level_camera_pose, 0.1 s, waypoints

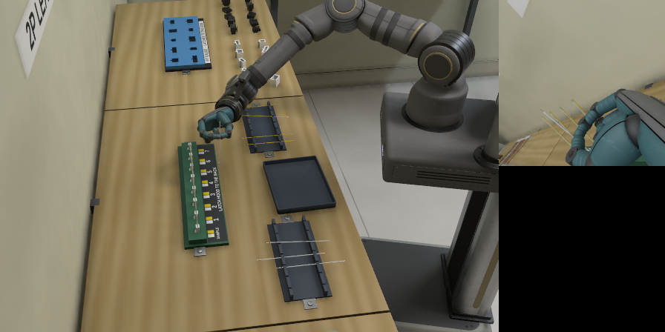R -65 718 976, 30 3 -95, -95 3 -30, 0, tips 15 34 90, 17 42 92, 5 37 54. Base. Camera 1647, 0 63 78, 100 0 0
R484679494530503405405503470000t500500500i500500500m500500500 B500500500

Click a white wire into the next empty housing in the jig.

R470679493513486402401504486000t500504498i500497498m500500499
